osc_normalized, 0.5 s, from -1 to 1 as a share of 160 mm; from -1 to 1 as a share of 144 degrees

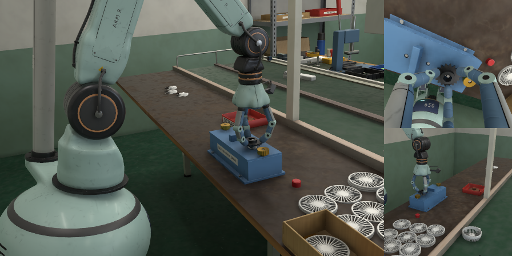R 348 -83 98, 0 -1 -100, -37 -93 1, 39, tips 0 -27 146, 25 12 146, -23 14 146. Camera -306 -776 466, 53 78 -33, 82 -58 -7

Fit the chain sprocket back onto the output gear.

[0.009, 0.009, -0.004, 0.000, 0.000, 0.000, 0.66, 0.000, 0.000, 0.000, 0.000, 0.000, 0.000, 0.000, 0.000, 0.000]
